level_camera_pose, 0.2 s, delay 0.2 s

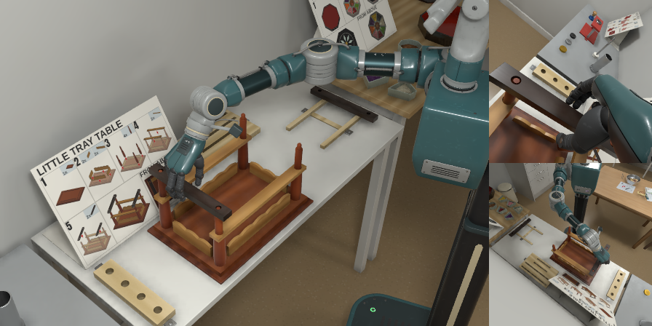R -131 1085 1126, 2 100 -3, -63 -1 -78, 49, tips 13 13 124, 21 76 126, 4 76 125, -10 40 66, -21 39 60. Base. Camera 1308, 0 66 75, 100 -1 0
R467771532502600497437499422049t500500500i500500500m500500500r500500500l500500500 B500500500

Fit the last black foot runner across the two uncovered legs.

R467770531502600497437499422048t501502500i502503500m501503500l500500501
